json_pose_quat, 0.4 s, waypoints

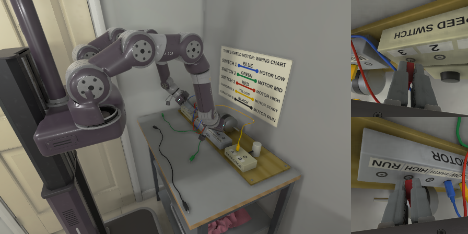R 574 -71 78, 53 36 -77, -56 83 0, 11. L 574 207 78, 55 -39 -74, 58 82 0, 11. Base. Camera 97 -730 610, 31 82 -49, 92 -39 -6
{"right": {"position": [0.574, -0.071, 0.078], "rotation": [0.327, -0.277, 0.898, 0.099], "gripper": 0.011}, "left": {"position": [0.574, 0.207, 0.078], "rotation": [0.347, 0.283, 0.888, -0.108], "gripper": 0.011}, "base": [0.000, 0.000, 0.000]}

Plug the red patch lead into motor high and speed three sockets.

{"right": {"position": [0.573, -0.070, 0.064], "rotation": [0.320, -0.276, 0.901, 0.099], "gripper": 0.000}, "left": {"position": [0.574, 0.206, 0.064], "rotation": [0.334, 0.284, 0.893, -0.107], "gripper": 0.000}}
